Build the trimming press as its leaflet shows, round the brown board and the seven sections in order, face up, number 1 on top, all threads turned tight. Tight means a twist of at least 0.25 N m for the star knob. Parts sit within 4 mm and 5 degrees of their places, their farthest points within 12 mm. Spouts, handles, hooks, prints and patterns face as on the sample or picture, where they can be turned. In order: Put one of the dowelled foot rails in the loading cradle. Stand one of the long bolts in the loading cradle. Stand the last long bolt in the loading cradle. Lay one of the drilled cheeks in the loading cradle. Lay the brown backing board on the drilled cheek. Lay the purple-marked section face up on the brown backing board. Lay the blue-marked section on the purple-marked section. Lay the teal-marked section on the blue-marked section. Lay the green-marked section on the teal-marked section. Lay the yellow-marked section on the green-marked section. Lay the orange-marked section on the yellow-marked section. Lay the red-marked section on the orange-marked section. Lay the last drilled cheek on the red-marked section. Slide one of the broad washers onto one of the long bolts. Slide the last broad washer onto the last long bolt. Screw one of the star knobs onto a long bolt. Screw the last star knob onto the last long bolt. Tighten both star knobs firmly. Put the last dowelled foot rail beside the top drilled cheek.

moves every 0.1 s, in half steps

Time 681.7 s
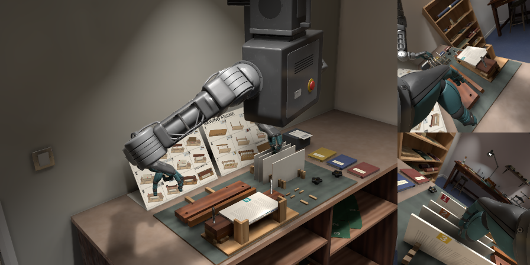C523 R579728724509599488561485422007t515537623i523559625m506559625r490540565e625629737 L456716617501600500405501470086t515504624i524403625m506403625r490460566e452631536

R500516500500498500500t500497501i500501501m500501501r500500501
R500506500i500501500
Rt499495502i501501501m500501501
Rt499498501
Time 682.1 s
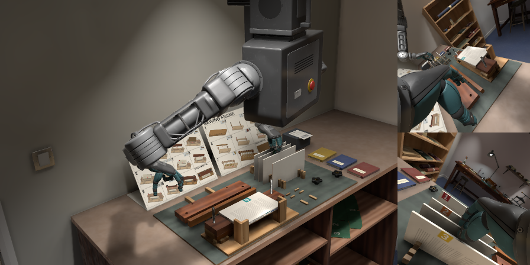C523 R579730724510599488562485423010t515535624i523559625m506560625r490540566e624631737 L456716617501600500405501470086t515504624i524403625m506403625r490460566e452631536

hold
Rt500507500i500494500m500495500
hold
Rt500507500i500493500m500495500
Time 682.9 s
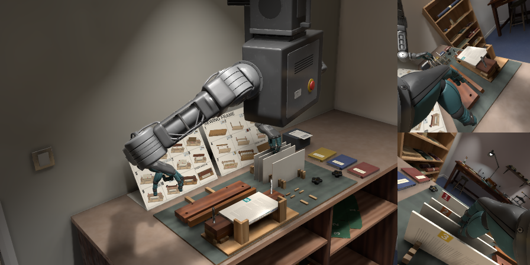C523 R579730724509599488562485423000t515540625i524554626m506554625r490540564e624631737 L456716617501600500405501470086t515504624i524403625m506403625r490460566e452631536

R500480500502500500500t502520492i497491496r500500497
R500458500t502519493r500500497
R502438498509500507500i498490496r500500497
R498430496515500512500m499492496r500500497
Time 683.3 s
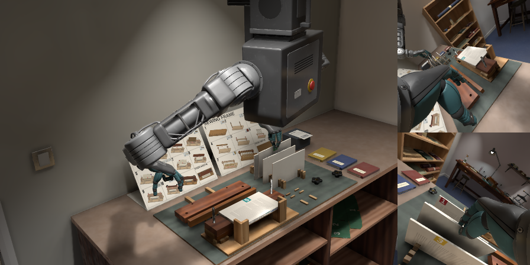C523 R579723724508599491562488422000t514541625i524554626m506555625r490540561e627625738 L456716617501600500405501470086t515504624i524403625m506403625r490460566e452631536

R489438487515500512500
R471456475511500509500r500501497
R445478453
R421494437
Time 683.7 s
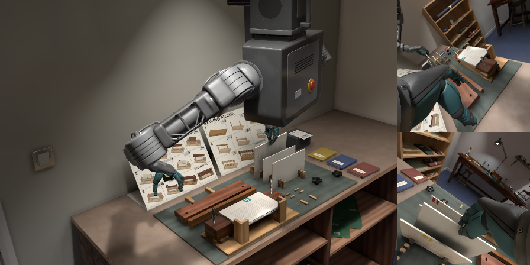C523 R571713717501600500562499422000t514540625i524554626m505555625r490541557e629620739 L456716618501600500405501470086t515504624i524403625m506403625r490460566e452631536

R400500424t503518493m500492496r500501499
R393500417
R389500415e411584490
R391502415r500501499
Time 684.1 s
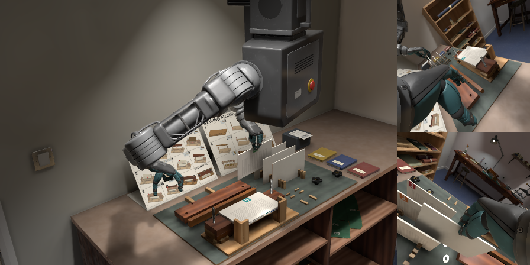C523 R552713702501600500562499422000t514540625i524554626m506555625r490542557e615637737 L456716617501600500405501470086t515504624i524403625m506403625r490460566e452631536

R398500422
R412498428
R430490430
R448478426500500502500
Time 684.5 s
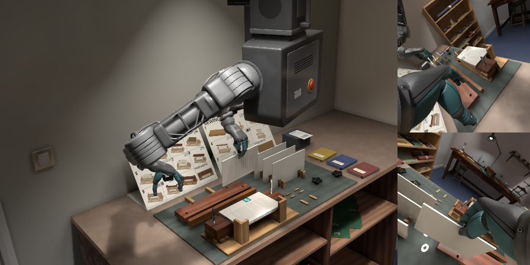C523 R534713687501600500562499422000t514540625i524554626m506555625r490543556e597650732 L456716617501600500405501470086t515504624i524403625m506403625r490460566e452631536

R467468404
R481460383
R495458369
R505462366
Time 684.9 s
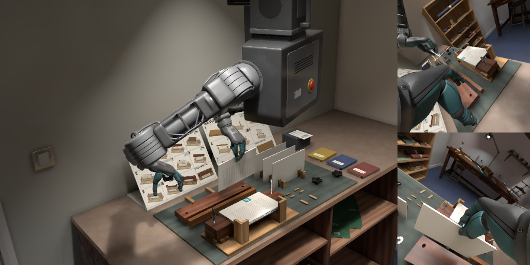C523 R529705665500600500562500422000t514540625i524554626m506555625r490543556e586656726 L456716617501600500405501470086t515504624i524403625m506403625r490460566e452631536

R515466367496500496500
R521470368493500491500
R527472368491500487500
R531476369491500487500
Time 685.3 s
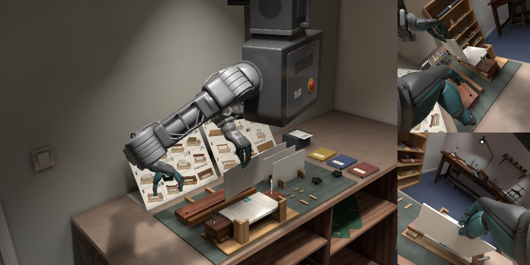C523 R533699638506600497562494422000t514540625i524554626m506555625r490543556e577664714 L456716617501600500405501470086t515504624i524403625m506403625r490460566e452631536

R535482371492500485500
R536488379490502483500
R529496407490502485500
R521504440491500489500
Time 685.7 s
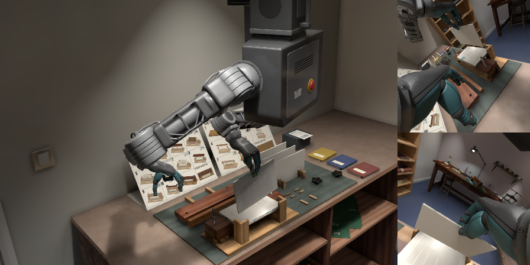C523 R540696614516598491561483422000t514540625i524554626m506555625r490543556e572671700 L456716617501600500405501470086t515504624i524403625m506403625r490460566e452631536

R511506471495500493500
R505504489
hold
hold
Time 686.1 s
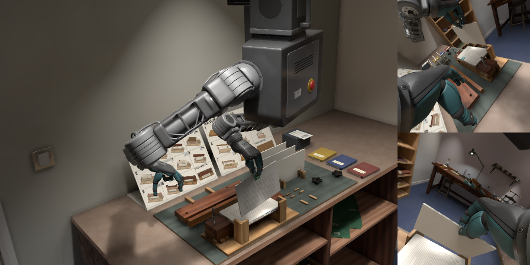C523 R542697609519598489560480423000t514540625i524554626m506555625r490543556e572672697 L456716617501600500405501470086t515504624i524403625m506403625r490460566e452631536

hold
R494504501
R488510501
R490514501
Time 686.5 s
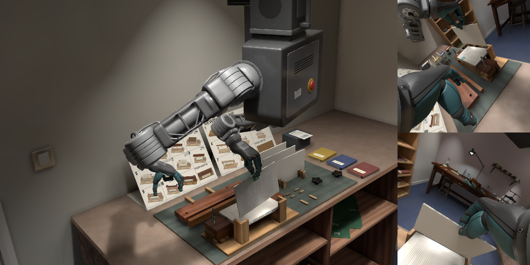C523 R540698610519598489560479423000t514540625i524554626m506555625r490543556e571672697 L456716617501600500405501470086t515504624i524403625m506403625r490460566e452631536

R496514500
R500516498
R498518498
R496518498
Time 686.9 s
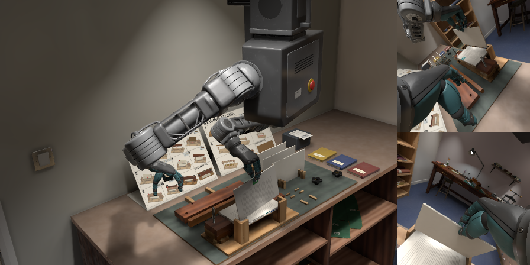C523 R540702609519597489560479423000t514540625i524554626m506555625r490543556e571672697 L456716617501600500405501470086t515504624i524403625m506403625r490460566e452631536

R496518496
R496518496
R500518500498500500500
R509516513490500499500
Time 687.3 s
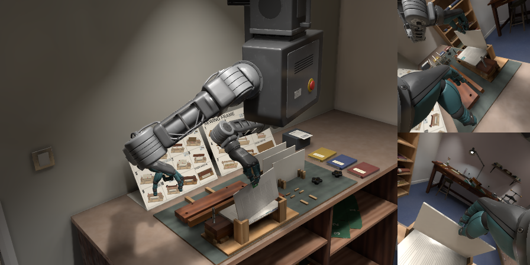C523 R540705609520597488560478423000t515540625i524554626m506555625r490543556e572672696 L456716617501600500405501470086t515504624i524403625m506403625r490460566e452631536

R517516524482502498500
R509518527475504493500
R493520525469504490500
R474526535471502487500
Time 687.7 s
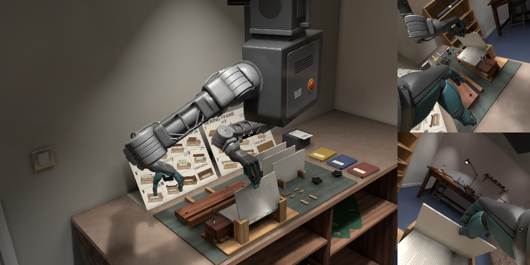C523 R541709613523593472557464426000t514540625i524554626m506555625r490543556e579672700 L456716617501600500405501470086t515504624i524403625m506403625r490460566e452631536

R464532548478500485500
R457540556481500486500i497489496
R460548552481500486500
R465556546483500486500
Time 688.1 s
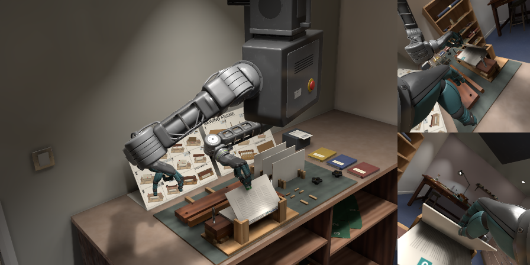C523 R534716623532585458552447433000t514540625i523553626m506554625r490543556e577672701 L456716617501600500405501470086t515504624i524403625m506403625r490460566e452631536

R469562541483498486500
R474566533485500488500
R479568528485500488500i498491496m500495497
R484564520487500490500
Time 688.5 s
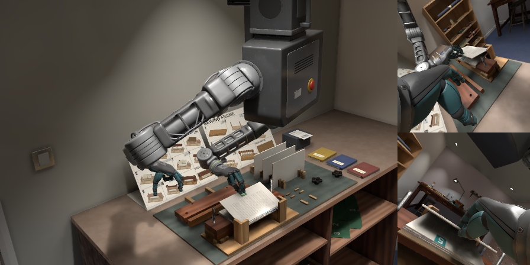C523 R529728629540576448547435440001t515537626i523552625m506553624r490543556e569672695 L456716618501600500405501470086t515504624i524403625m506403625r490460566e452631536

R488554513491498493500
R495540507494500495500
R498526504498500498500t502523491i499493497m500495499
hold
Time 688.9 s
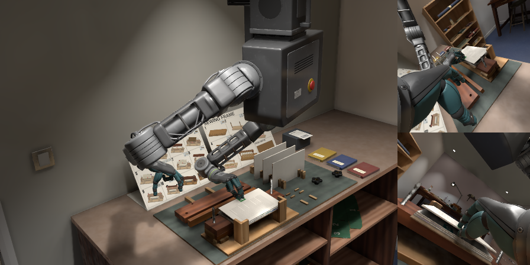C523 R527736631544570443543428445003t515535626i523552625m506554624r490543556e562671688 L456716617501600500405501470086t515504624i524403625m506403625r490460566e452631536

hold
R502504500
hold
Rt501518494i498494498m500495499
Rt500506498i499498499m500498499
R502504500506500503500t500499500i500501500m500501500
R502504500511500507500t500496500i500503500m500503500
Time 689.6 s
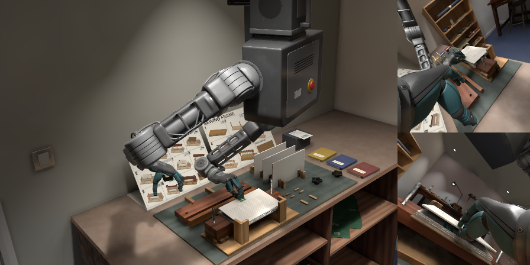C523 R527736631544570444544429445004t515536625i524555626m507556624r490543556e562671689 L456716617501600500405501470086t515504624i524403625m506403625r490460566e452631536

R502504500517500514500t500494500i500504500m500505500
R502502498526500521500t500491499i500507499m500508500r500498504
R500500500532500524500i500507500m500508501r500497506
R491490511522500517500t500497499i500504500m500501501r500498508
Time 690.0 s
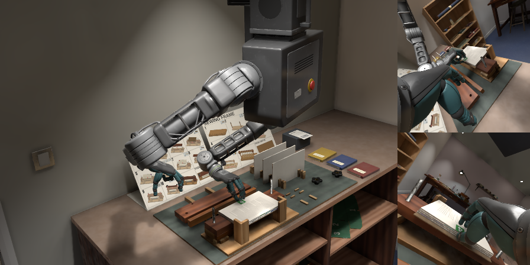C523 R527737632534583457552445435019t515529625i524562625m507564624r490541559e568672694 L456716617501600500405501470086t515504624i524403625m506403625r490460566e452631536

R481480526509500507500t500502500i499500500
R484474534502500502500t500503500i500499500r500500504
R495470540t500503500i500499500
R521472563
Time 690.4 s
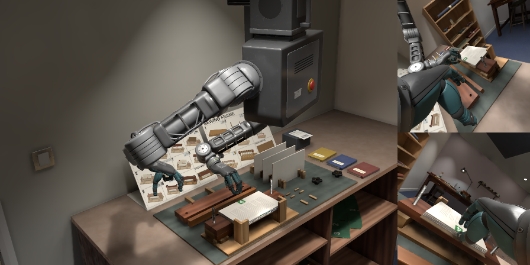C523 R524732639531586460554450432016t515531624i524562625m507562625r490540566e569670699 L456716617501600500405501470086t515504624i524403625m506403625r490460566e452631536

R540474591e551482568
R558476613502500500500e567474580
R563476622504500502500e574468579
R569478623507500505500e580460574
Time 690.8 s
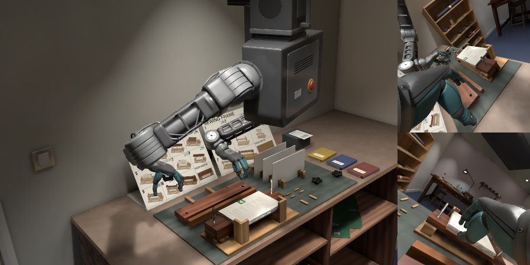C523 R536727662529588462554452431015t515532624i524562625m507562625r490540566e582665714 L456716617501600500405501470086t515504624i524403625m506403625r490460566e452631536

R571482623511500507500e583454570
R571484623513500510500e583446564
R571484621515500512500
R571484621517500512500
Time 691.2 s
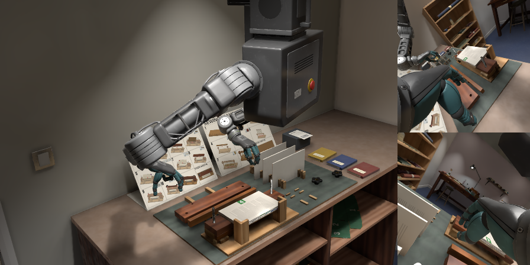C523 R550724688522593471557463427015t515532624i524562625m507562625r490540566e599655728 L456716617501600500405501470086t515504624i524403625m506403625r490460566e452631536

R573488621519498512500
R573488621520498514500
R573490619522500517500
R573494617524500517500
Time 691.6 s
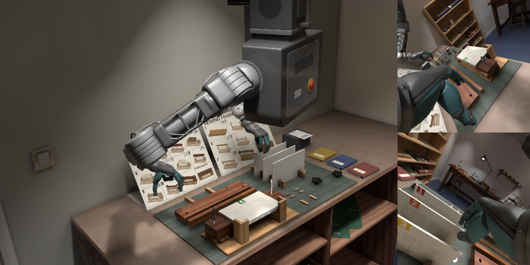C523 R562722710513598483560478423015t515532624i524562625m507562625r490540566e616640735 L456716617501600500405501470086t515504624i524403625m506403625r490460566e452631536

R568500610524500517500
R553506585522500517500
R536510556519500514500
R517508526
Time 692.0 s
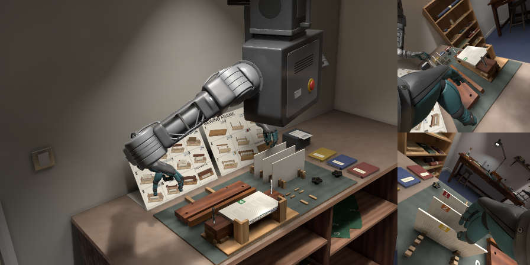C523 R574723729501600499562498421015t515532624i524562625m507562625r490540566e626627738 L456716617501600500405501470086t515504624i524403625m506403625r490460566e452631536

R507504511504500502500
hold
hold
hold
R502516498t500501500
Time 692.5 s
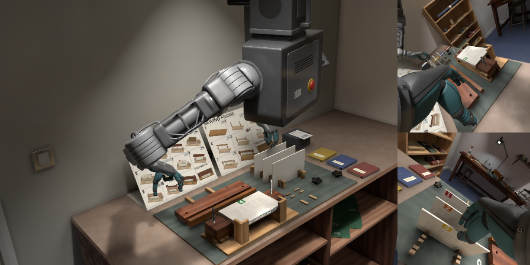C523 R574723730501600499562499421015t515532624i524562625m507562625r490540566e627626738 L456716617501600500405501470086t515504624i524403625m506403625r490460566e452631536

R502528498t500504499i500498500m500498500
R502534498t500502500i500497500m500497500
R500528500502500502500t500505499i499497499m500497499
R500516500t500500501i500499500m500499500
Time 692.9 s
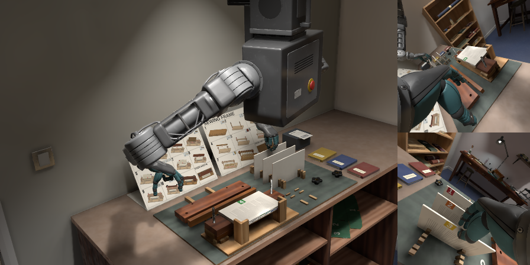C523 R574729729501600500562499421009t515535624i524559625m507559625r490540566e626629737 L456716617501600500405501470086t515504624i524403625m506403625r490460566e452631536

R500506500t500504499i500498499m500498499
Rt500498501i500502501m500501501
Ri500501501m500500501
Rm500501501
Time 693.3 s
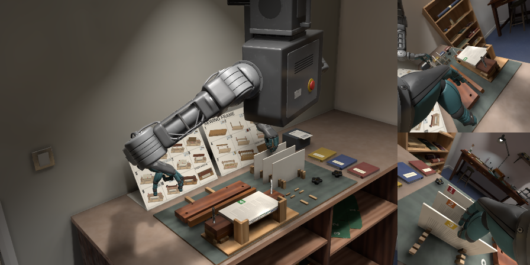C523 R574730729500600500562500421010t515535624i523560626m507559625r490540566e626629737 L456716617501600500405501470086t515504624i524403625m506403625r490460566e452631536

hold
Rt500502500i500498500m500498500
Rt500506500i500494500m500494500
Rt500506500i500494500
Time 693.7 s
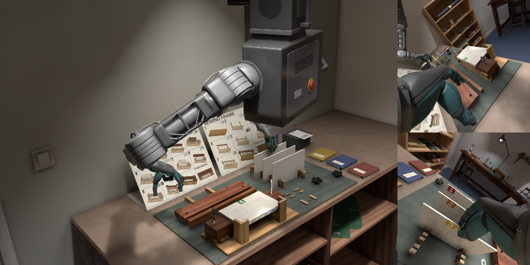C523 R574730729500600500562500421004t515537625i524556626m507556626r490540566e626629737 L456716617501600500405501470086t515504624i524403625m506403625r490460566e452631536

Rt500506500i500493500m500494500
Rt500504499i500497499m500498499
Rt501511496i499495497m499495497r500500498
Rt501517493i498492496m499493496r500500497
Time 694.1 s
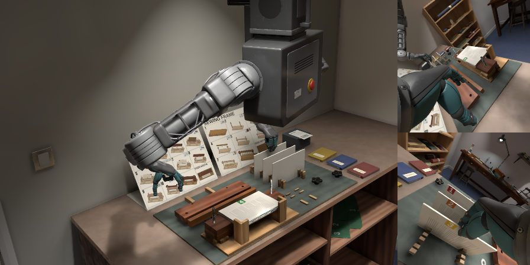C523 R574730729500600500562500421000t515539625i524553626m506554625r490540565e626629737 L456716617501600500405501470086t515504624i524403625m506403625r490460566e452631536

R500488500t502519492m499493495r500500497
R500466500t502519493i497490496m499491496r500500497
R500444500t502518493r500500497
R498430500r500500497
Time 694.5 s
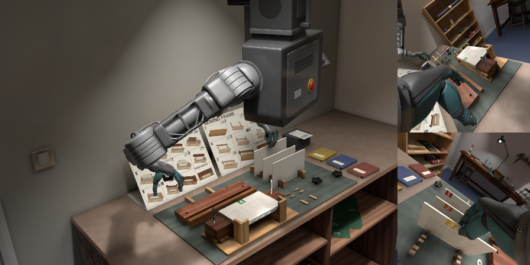C523 R574724729500600500562500421000t515540624i523554626m506554626r490540561e628626738 L456716617501600500405501470086t515504624i524403625m506403625r490460566e452631536

R489434493
R476450481r500501497
R452472460
R426490441
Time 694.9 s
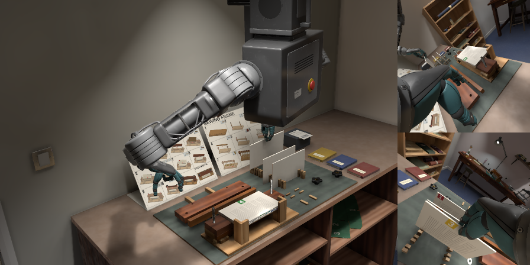C523 R568713724500600500562500421000t515540624i523554626m506554626r490541557e628623738 L456716618501600500405501470086t515504624i524403625m506403625r490460566e452631536

R404498425r500501499e438572499
R393500417e420578495
R389498415
R387500413r500501499
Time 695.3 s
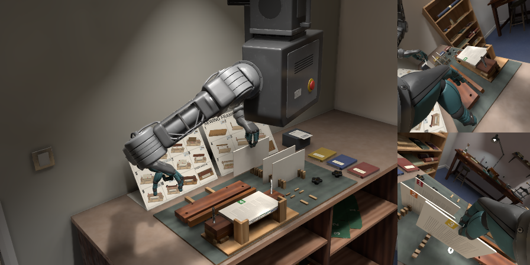C523 R546713707500600500562500421000t515540624i523554626m506553626r490542557e613638737 L456716617501600500405501470086t515504624i524403625m506403625r490460566e452631536

R391500415498506500500
R397498418498516500500
R406496425498538500500
R418492428498562502500
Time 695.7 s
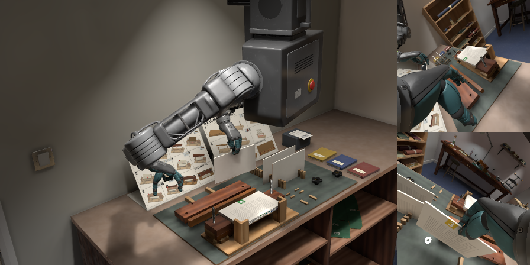C523 R525713691501600499547499412000t515540624i523554626m506553626r490543556e596651731 L456716617501600500405501470086t515504624i524403625m506403625r490460566e452631536

R427486431498578502500
R435484430498584504500
R441482431498586504500
R449482432498586504500
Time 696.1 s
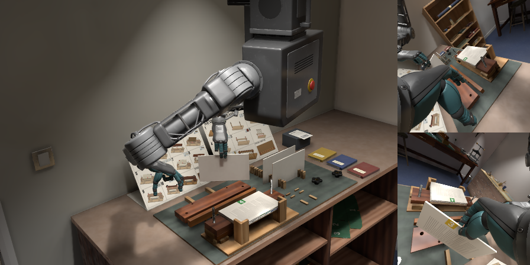C523 R514710678499600499498499400000t515540624i523554626m506553626r490543556e596656726 L456716617501600500405501470086t515504624i524403625m506403625r490460566e452631536

R457480435498584504500
R465480434497584506500
R475480435497584506500
R483480436499584506500
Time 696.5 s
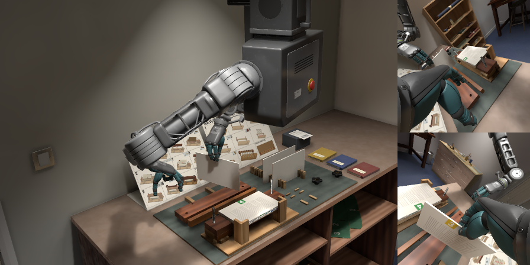C523 R505706663496600499437497422000t515540624i523554626m506553626r490543556e602662719 L456716617501600500405501470086t515504624i524403625m506403625r490460566e452631536

R493480439502584504500
R501480438502586504500e543556390
R511480439502586504500e548556365
R521480438502584504500
